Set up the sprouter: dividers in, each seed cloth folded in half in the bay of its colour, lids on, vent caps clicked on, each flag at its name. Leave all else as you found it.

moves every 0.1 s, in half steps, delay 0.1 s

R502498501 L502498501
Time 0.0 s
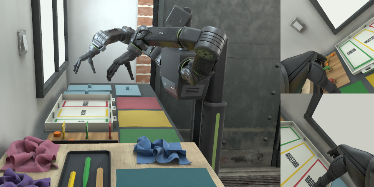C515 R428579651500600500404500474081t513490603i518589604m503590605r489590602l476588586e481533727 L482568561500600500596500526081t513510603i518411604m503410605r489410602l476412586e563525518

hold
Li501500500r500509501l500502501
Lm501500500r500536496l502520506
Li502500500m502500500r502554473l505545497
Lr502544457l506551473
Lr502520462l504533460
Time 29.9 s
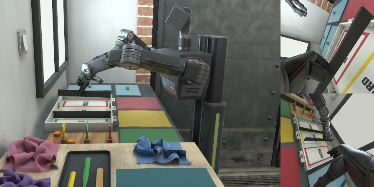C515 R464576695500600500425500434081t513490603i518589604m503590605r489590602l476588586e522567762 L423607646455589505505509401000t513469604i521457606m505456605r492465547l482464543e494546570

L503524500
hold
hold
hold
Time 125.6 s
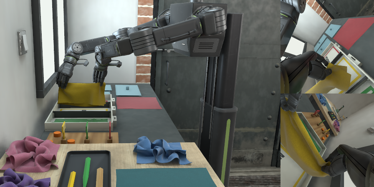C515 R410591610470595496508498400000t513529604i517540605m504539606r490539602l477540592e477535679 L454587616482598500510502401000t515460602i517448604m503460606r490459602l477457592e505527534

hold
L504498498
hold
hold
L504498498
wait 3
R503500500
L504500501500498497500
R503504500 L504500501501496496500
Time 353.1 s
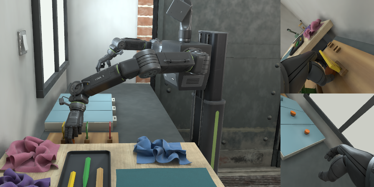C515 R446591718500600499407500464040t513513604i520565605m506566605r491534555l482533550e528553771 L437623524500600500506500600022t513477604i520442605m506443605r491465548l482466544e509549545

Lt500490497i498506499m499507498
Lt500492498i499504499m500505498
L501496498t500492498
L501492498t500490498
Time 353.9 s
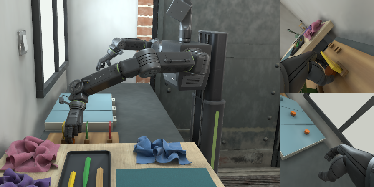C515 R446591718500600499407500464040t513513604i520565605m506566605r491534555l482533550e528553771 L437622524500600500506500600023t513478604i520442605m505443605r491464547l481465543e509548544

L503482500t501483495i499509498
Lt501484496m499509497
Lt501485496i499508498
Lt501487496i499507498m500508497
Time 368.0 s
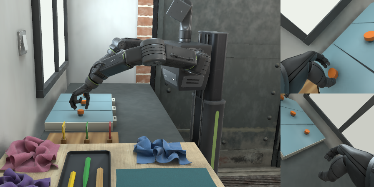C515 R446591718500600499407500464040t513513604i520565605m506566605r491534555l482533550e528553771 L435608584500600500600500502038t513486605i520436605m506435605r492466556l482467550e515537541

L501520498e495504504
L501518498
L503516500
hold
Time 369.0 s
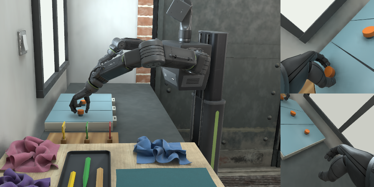C515 R446591718500600499407500464040t513513604i520565605m506566605r491534555l482533550e528553771 L435612585500600500600500502036t513485605i520437605m506436605r492466556l482467550e514539541

Lt500495499m500503499
Lt501484496i499508498m499508497r500500498l500500498
Lt502474491i498513496m499513495l501500498
Lm499513495r500500497
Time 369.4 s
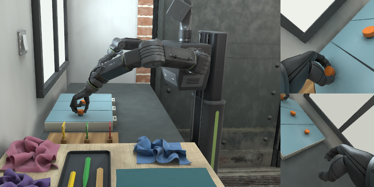C515 R446591718500600499407500464040t513513604i520565605m506566605r491534555l482533550e528553771 L435612585500600500600500502024t513478604i520442605m505441605r492466555l482467550e514539541

Lt502478492m500512496l501499498
Lt502481494i499510498m500511497r500500498
L502498497t501484495i499508498m500509497r500500498l500500498
Lt501487497i500507499m500507498r500500498l500500498
Lt500491498i500505499m500505499r500500498
Lt500494498i500503499m501504499r500500498l500500498
Lt500496499i499502499m501502499r500499498l500499498
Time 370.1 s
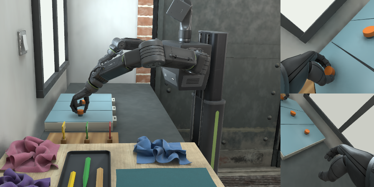C515 R446591718500600499407500464040t513513604i520565605m506566605r491534555l482533550e528553771 L435612584500600500600500502023t513478604i520443605m505442605r492466550l482466545e514539541

L503498500t500497499r500499499l500499499
L503496500t500496499r500499501l500500501
L503494500t500492498i500504499m500505499r500499501
L503492500t501487497i499506499m499507498r500499499l501500500
Lt501484496i499507499m499508498l500499499
hold
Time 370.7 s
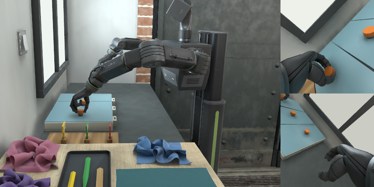C515 R446591718500600499407500464040t513513604i520565605m506566605r491534555l482533550e528553771 L435612584500600500600500502024t513478604i520443605m505442605r492465549l482466545e514539541

Lt500487497r499499498l500499499
Lt500490498i499505499m500506498
Lt500493499i500504499m501504499l500500499
Lt500495499i500502499m501503499
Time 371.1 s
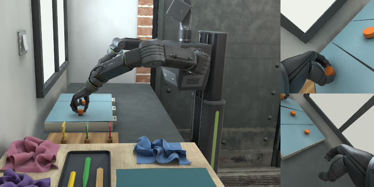C515 R446591718500600499407500464040t513513604i520565605m506566605r491534555l482533550e528553771 L435611584500600500600500502023t513478604i520443605m505442605r491464547l482465543e514539541

Lt500496499r500501501l500501501
Lt500497499i500501500m500502499r500501503l501501502
Lt500498499l501501503
L503500500t500497499r500501503
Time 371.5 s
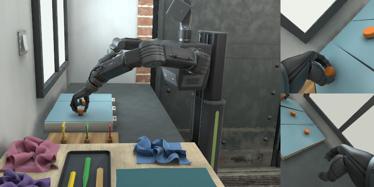C515 R446591718500600499407500464040t513513604i520565605m506566605r491534555l482533550e528553771 L435611584500600500600500502025t513479605i520443605m506442605r491465548l482466544e514538541

L503502500t500495499
L503504500t500492498i499503499m500503499
L501506498t500490498i499504499m500504499r500499499l500500499
Lr500499498l500500498
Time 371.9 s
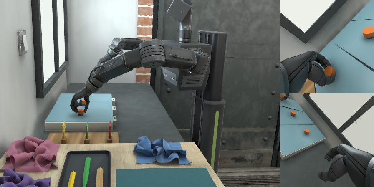C515 R446591718500600499407500464040t513513604i520565605m506566605r491534555l482533550e528553771 L435612584500600500600500502025t513479604i520443605m505442605r491466551l482466546e514539541

Lt501489498i499504499m500505499
Lr500499498l500499498
Lt501490498r500499498
Lt500491498i500503499m500503499
Lt500492498i500502499
Lt500495499i500501500m500502499
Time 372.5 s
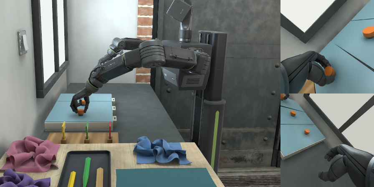C515 R446591718500600499407500464040t513513604i520565605m506566605r491534555l482533550e528553771 L435612584500600500600500502024t513479604i520443605m505442605r491464548l482465543e514539541

L503500500t500499500i499500500m500501500
L503498500t500501500i500499500m500499500
L504496498t500501500i500499500m500498500
L504492498t500502500i500498500m500498500
L504486498t500502500i500497500m500497500
L503484500t500505500i500494500m500495500r500501502l500501502
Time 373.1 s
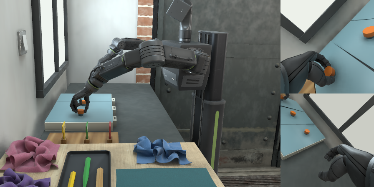C515 R446591718500600499407500464040t513513604i520565605m506566605r491534555l482533550e528553771 L435612584500600500600500502028t512481604i520442605m505440605r491464548l482465543e514539541

Lr500502503l501502503
Lr500503504l501501505
Lr500502503
Lr500501503l500500503
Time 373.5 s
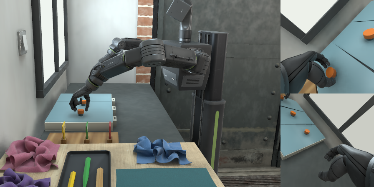C515 R446591718500600499407500464040t513513604i520565605m506566605r491534555l482533550e528553771 L435610584500600500600500502037t512485604i520436605m505436605r492466551l482467546e514538541

hold
Lr500500502
L501502498l500500501
L502506497
L502510497r500499501
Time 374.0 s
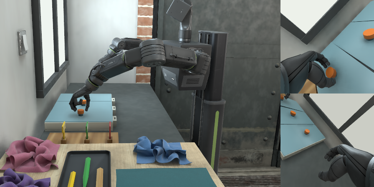C515 R446591718500600499407500464040t513513604i520565605m506566605r491534555l482533550e528553771 L435610584500600500600500502038t512486604i520436605m505435605r492467554l482467549e514538541

L504512498
hold
hold
hold
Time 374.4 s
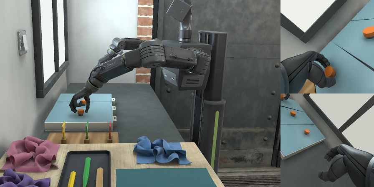C515 R446591718500600499407500464040t513513604i520565605m506566605r491534555l482533550e528553771 L435612584500600500600500502038t512486604i520436605m505435605r492466555l482467550e514539541

hold
Lt500495500i500504500m500504500
Lm500505500
Lt500495500i500504500m500505500
Lt500496500i500504500m500504500
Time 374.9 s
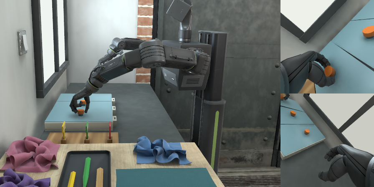C515 R446591718500600499407500464040t513513604i520565605m506566605r491534555l482533550e528553771 L435612584500600500600500502031t512482605i520439605m505439605r492466555l482467550e514539541

Lt501493499m500503499
Lt502480494i499509498m499510497r500500498l501500498
Lt502478492i499510497m499511496
Lt502480493i499511497m500511496r500500497
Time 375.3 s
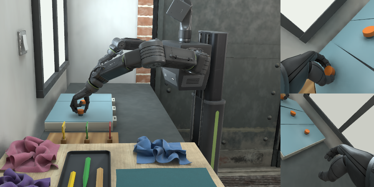C515 R446591718500600499407500464040t513513604i520565605m506566605r491534555l482533550e528553771 L435612584500600500600500502023t513477604i520442605m505442605r492466554l482467549e514539541

Lt501482495i499510498l500500498
Lt501484495m500510497r500500498
Lt501486496i499507498m500508498r500500498l500500498
Lt500489497i499505498m500506498r500500498l501499498
Lt500493498i499503499m500504499r500500498
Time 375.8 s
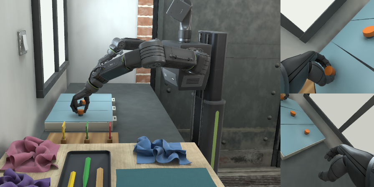C515 R446591718500600499407500464040t513513604i520565605m506566605r491534555l482533550e528553771 L435612584500600500600500502023t513478604i520443605m505442605r492466551l482467546e514539541

Lt500495499i499502500m500503499r500500498l500500498
Lr500499498l500500498
Lt500492498i499504499m500505498
L501498498500498500500l500499499
Lt500491498m500505499r500499499
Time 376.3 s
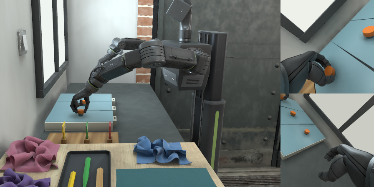C515 R446591718500600499407500464040t513513604i520565605m506566605r491534555l482533550e528553771 L435612584500600500600500502024t513479604i519442605m505442605r492466548l482466543e514539541

L503498500500496500500t500489498i500505499m500506499
L503498500t501487497i500506499m500507498
L503500500t501488497r499499499
L503502500500498500500t500491498i499504499m500505498
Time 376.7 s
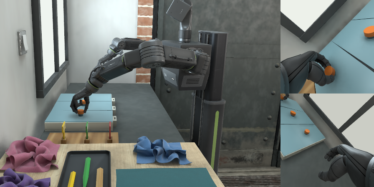C515 R446591718500600499407500464040t513513604i520565605m506566605r491534555l482533550e528553771 L435612584500600500600500504023t513478604i520443605m506443605r492465547l482465543e514539541

Lt500493499i499503500m500504499
L503504500t500495499i499502500m500503499r500500501
Lt500496499m500503499r500500502l500500501
Lt500497499i500501499m500502499r500501503l500501502
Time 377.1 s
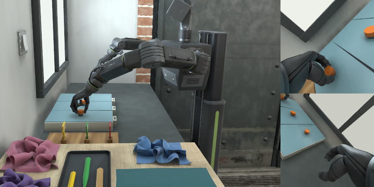C515 R446591718500600499407500464040t513513604i520565605m506566605r491534555l482533550e528553771 L435613584500600500600500505024t512479605i520442606m506442605r491464547l482465543e513539541

Lt500498500r500501503l501501503
Lt501496500r500501503
Lt501492498i500503499m500504499
Lt501487497i499505499m500506498r500500499l500500499
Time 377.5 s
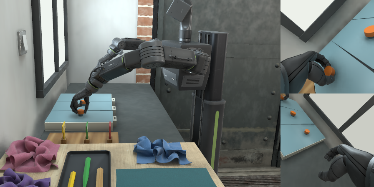C515 R446591718500600499407500464040t513513604i520565605m506566605r491534555l482533550e528553771 L435613584500600500600500505024t512479605i520443605m506442605r491466551l482466546e513540541

Lt501488497
L502500497t501488497i499506499r500500498l500500498
L502498497r500499498
L502498497500498500500t501489497i499505499r500499498l500499498
L503498500
L503498500500496500500t501490498r500499498
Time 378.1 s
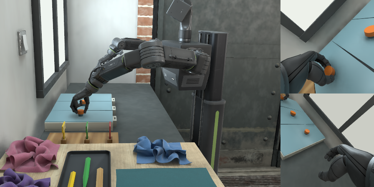C515 R446591718500600499407500464040t513513604i520565605m506566605r491534555l482533550e528553771 L435613584500600500600500505023t513478604i520443605m506442605r491465548l482466544e513540541

Lm499505499
hold
Lt501491498i500504499
Lt501492498m500504499
Lt501493498i500503499
Lt501494499i499502500r500500501l500500501
Lt501495499m500503499
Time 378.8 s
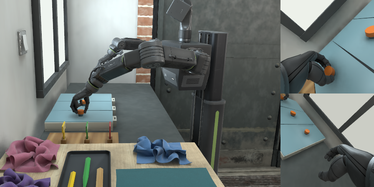C515 R446591718500600499407500464040t513513604i520565605m506566605r491534555l482533550e528553771 L435613584500600500600500506024t512479604i520442605m505442605r492464547l481465543e513540541

Lt500498500i500501500m500501500
Lt500500499i501500500m500499500r500500499l500500499
Lt500501500i500499500m500499500l500500499
Lt500501500i500498500m500498500
Lt500502500i500497500m500498500
Lt500505500i500496500m500496500
Lr500502502l500500501
Lt501503500r500502505l501502505
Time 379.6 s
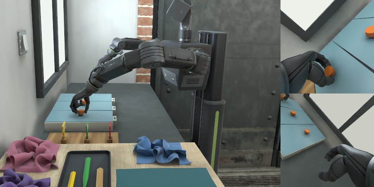C515 R446591718500600499407500464040t513513604i520565605m506566605r491534555l482533550e528553771 L435613584500600500600500506031t512482604i520439605m505439605r492464547l481465543e513540541

Li500499500r500501504l501501503
Lr500500503l501502503
Lr500500502l500500503
L501496498
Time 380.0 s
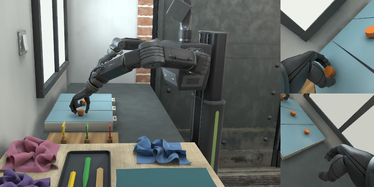C515 R446591718500600499407500464040t513513604i520565605m506566605r491534555l482533550e528553771 L435613584500600500600500506036t513485604i520437605m505437605r492466552l482467547e513540541

L501492498r500500502
L503488500l501500501
Lr500500502
Ll500500501
